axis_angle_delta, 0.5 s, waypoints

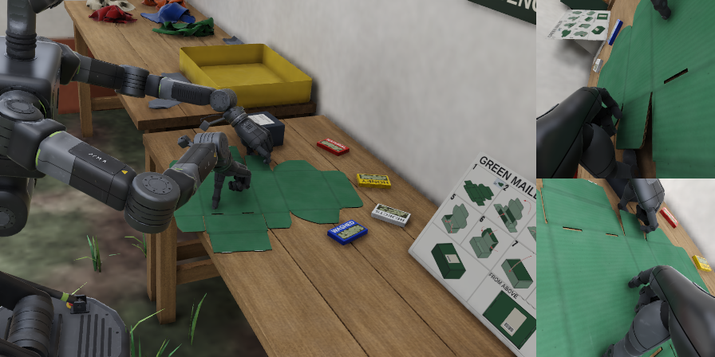R 532 -44 13, 2 0 -100, 71 71 1, 72, tips 15 -13 123, 15 104 124, 6 43 74, -10 40 66, -21 39 60. L 666 163 3, 41 0 -91, -41 89 -19, 29, tips 14 -17 107, 16 -77 107, 6 -43 74, -10 -40 66, -22 -39 60. Base. Camera 276 -1413 851, 22 84 -49, 97 -21 9

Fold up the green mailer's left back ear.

right position: -0.2 -0.2 -1.4; rotation: -0.43 0.90 -0.10 0.7; gripper: 5.7; thumb: 0.3 1.4 0.3; index: 0.2 -1.2 0.3; middle: 0.0 0.0 0.0; ring: 0.0 0.0 0.0; little: 0.1 -0.1 0.0
left position: 0.0 -0.6 -0.5; rotation: -0.70 0.70 -0.10 0.3; gripper: 2.9; thumb: 0.4 0.0 0.0; middle: 0.0 0.0 0.0; ring: 0.0 0.0 0.0; little: 0.0 0.0 0.0
base: 0.0 0.0 0.0
